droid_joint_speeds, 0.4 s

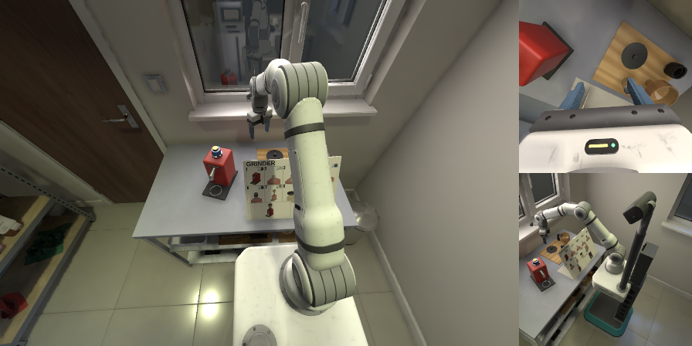R joints -10 40 79 0 61 -25, 680 108 1057, 0 0 -100, 56 -83 0, 80. Torso joints 575. Base. Camera -1 146 1600, 62 -3 -78, -5 -100 0

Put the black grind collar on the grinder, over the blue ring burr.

[0.35, 0.21, -0.24, -0.01, 0.02, 0.18, 0.27, 0.000, 0.000, 0.000, 0.000]
